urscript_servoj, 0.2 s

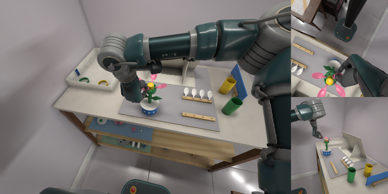R joints 109 5 -98 104 -84 92 107, 445 83 224, 75 -23 -62, -63 2 -77, 0, tips 15 37 124, 16 52 126, 6 45 62, -10 43 56, -22 41 50. Torso joints 663. Base. Camera 128 15 579, 62 13 -78, 21 -98 0
servoj([1.9091, 0.0863, -1.7024, 1.8183, -1.4624, 1.6019, 1.8744])
rq_move(255)
set_thumb([0.015, 0.037, 0.124])
set_index([0.016, 0.052, 0.126])
set_middle([0.006, 0.045, 0.062])
set_ring([-0.010, 0.043, 0.056])
set_little([-0.022, 0.041, 0.050])
set_torso([0.663])
set_base([0.000, 0.000, 0.0000])

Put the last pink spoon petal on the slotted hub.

servoj([1.9059, 0.1048, -1.6957, 1.8381, -1.4756, 1.5819, 1.8844])
set_thumb([0.018, 0.049, 0.120])
set_index([0.018, 0.042, 0.122])
set_middle([0.006, 0.045, 0.063])
set_ring([-0.011, 0.043, 0.056])
